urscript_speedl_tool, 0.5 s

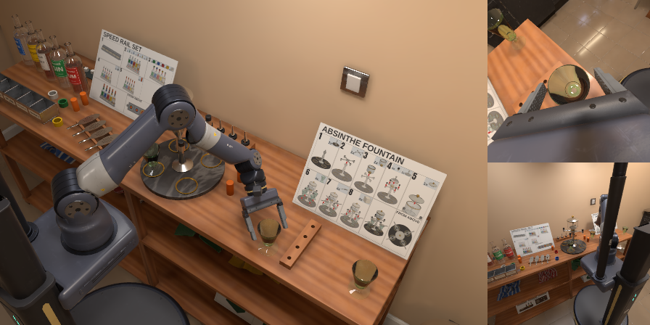R 77 1191 896, 30 71 -64, -91 0 -42, 96. Base. Camera 1290, 0 71 71, 100 0 0

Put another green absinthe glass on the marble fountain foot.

speedl(in_tool([0.000, 0.000, -0.001, 0.00, 0.00, 0.00]), a=5)
rq_move(106)
set_base([0.000, 0.000, 0.000])
